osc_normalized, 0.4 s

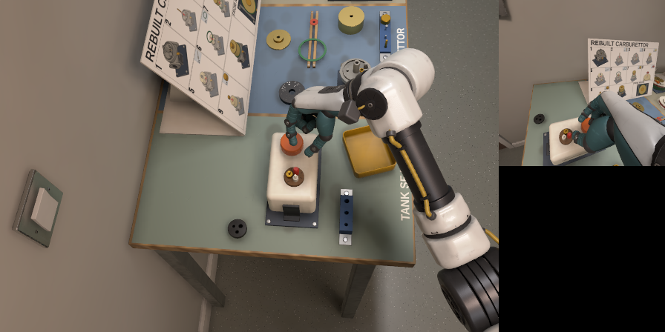R 650 -483 1025, 7 46 -88, 99 -15 0, 8, tips 15 30 124, 15 63 125, 6 44 74, -10 40 66, -21 39 60. Base. Camera 433 -139 1815, 31 -30 -90, -84 -52 -12

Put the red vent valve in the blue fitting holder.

[0.010, 0.094, -0.286, -0.002, 0.004, -0.012, 0.82, 0.000, 0.000, 0.000, 0.000, 0.000, 0.000, 0.000, 0.000, 0.000, 0.000, 0.000, 0.000, 0.000, 0.000, 0.000, 0.000, 0.000, 0.000]
